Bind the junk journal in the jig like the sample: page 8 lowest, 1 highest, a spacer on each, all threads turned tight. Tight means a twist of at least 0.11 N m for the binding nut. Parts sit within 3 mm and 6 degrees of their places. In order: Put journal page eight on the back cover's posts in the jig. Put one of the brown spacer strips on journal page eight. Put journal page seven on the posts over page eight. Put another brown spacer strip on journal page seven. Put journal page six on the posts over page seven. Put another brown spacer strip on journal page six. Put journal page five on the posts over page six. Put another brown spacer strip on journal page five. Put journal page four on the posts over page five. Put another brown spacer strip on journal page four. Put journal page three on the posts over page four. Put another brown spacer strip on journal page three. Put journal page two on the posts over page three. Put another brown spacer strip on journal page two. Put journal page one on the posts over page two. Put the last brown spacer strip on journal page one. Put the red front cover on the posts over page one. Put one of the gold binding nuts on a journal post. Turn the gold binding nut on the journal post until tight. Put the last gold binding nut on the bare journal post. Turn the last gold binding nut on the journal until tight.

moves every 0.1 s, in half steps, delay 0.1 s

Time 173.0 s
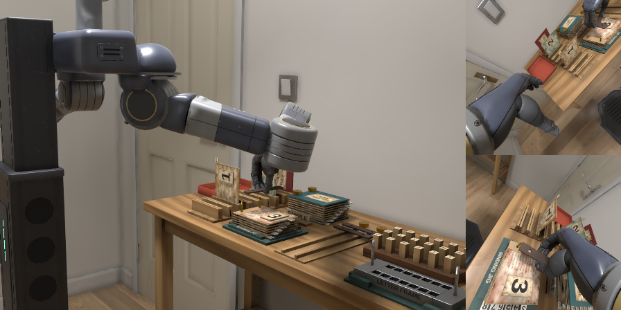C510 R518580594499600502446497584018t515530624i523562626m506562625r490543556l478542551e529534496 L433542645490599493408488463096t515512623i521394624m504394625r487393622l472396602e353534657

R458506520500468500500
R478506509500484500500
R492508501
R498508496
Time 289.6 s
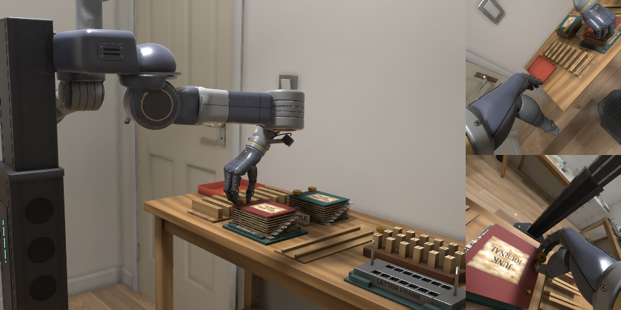C510 R507588590500600500420500440022t515526624i524562625m507564626r490540566l479539559e529522536 L433542645490599493408488463096t515512623i521394624m504394625r487393622l472396602e354535657

Rt500508498i499498499m499495498r500500499l500500499
Rr500500497l501500497
Rt501509498i499497499m500495499
Rt501510498i499496499r500500497l501501497
Ri499495499m500494498r500500497e499518498
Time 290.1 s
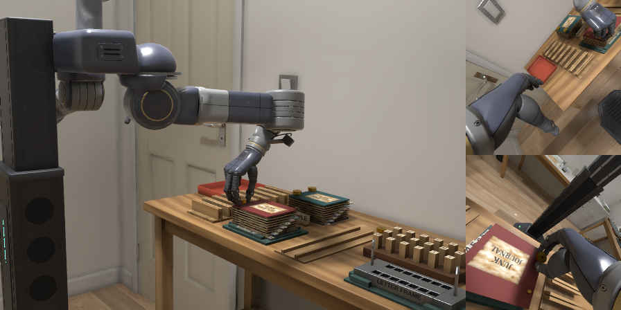C510 R507588590500600500420500440020t515528624i523562625m506563626r490540563l479539556e529522536 L433542645490599493408488463096t515512623i521394624m504394625r487393622l472396602e354535657

Rl500500498e498530496
R499500498500504500500r500500497l500500498
R499500498500522500500l500500498
R499500498500548500500
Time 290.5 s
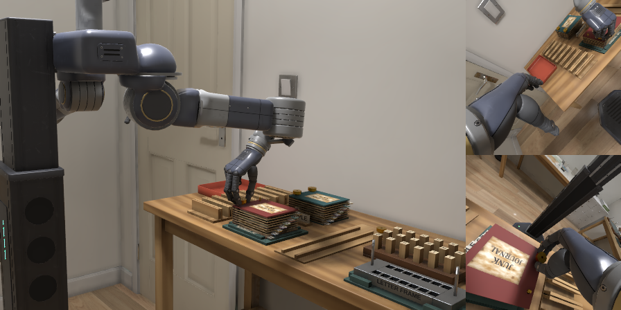C510 R507588590500600500418500442019t515528624i523562626m506563626r490540560l479540554e529526535 L433542645490599493408488463096t515512623i521394624m504394625r487393622l472396602e354535658

R499500498502580499500r500501498l500501498e514512431
R499500498502606499500
R501500497500614500500t500511497m500494498r500501498
R501500497500616500500t500513497i499494498m500493498r500501499l500501499
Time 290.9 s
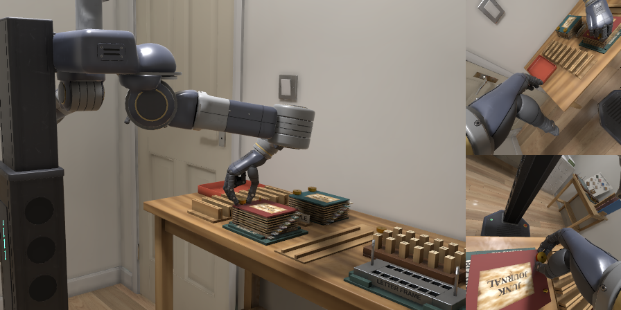C510 R507588590500600500401500515019t515528624i523562626m506563626r490541557l478541552e531530515 L433542645490599493408488463096t515512623i521394624m504394625r487393622l472396602e354535657

R501500497500616500500t501514496m500492497e490510389
R501500497502610499500r499501499
R501500497502592499500r499501499e489478429
R499498498502578499500e498438455
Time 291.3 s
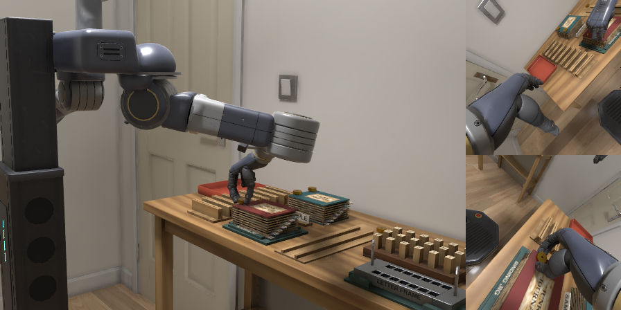C510 R507588590500600500443500582019t515529624i523562625m507563626r490542556l478542551e529530494 L433542645490599493408488463096t515512623i521394624m504394625r487393622l472396602e354535657

R499500498500572500500e505406485
R500500496500564500500e503412501
R498500496500558500500
R498500496500556500500
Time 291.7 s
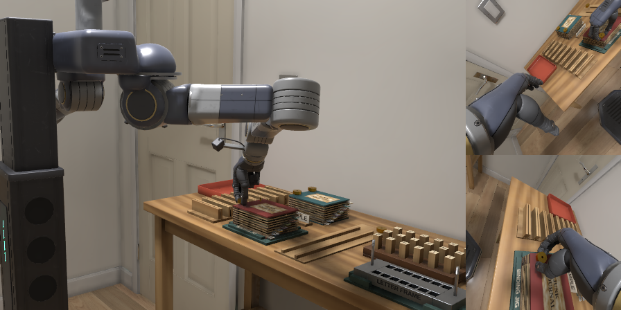C510 R508588590501600500489500599019t515529624i523562625m507563626r490542556l478542551e530512493 L433542645490599493408488463096t515512623i521394624m504394625r487393622l472396602e354535658

R497500497501556502500t501513497m499492497r500501500
R497500497499564503500
R499500498500576500500
R500500500499584498500t503514496m499491496
